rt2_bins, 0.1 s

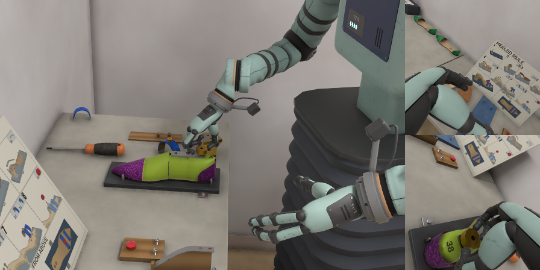R 329 -198 81, 0 -1 -100, 96 29 0, 20, tips 13 17 91, 14 62 92, 5 36 62. L 351 342 313, 40 -84 -36, -80 -51 30, 81, tips 13 10 103, 18 -89 104, 3 -89 105. Base. Camera 624 958 769, -22 -85 -47, -97 23 5

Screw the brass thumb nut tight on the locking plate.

0 128 129 128 128 128 167 192 128 128 128 128 128 128 128 128 128 128 128 128 128 128 128 0 128 128 128 128 128 128 128 128 128 128 128 128
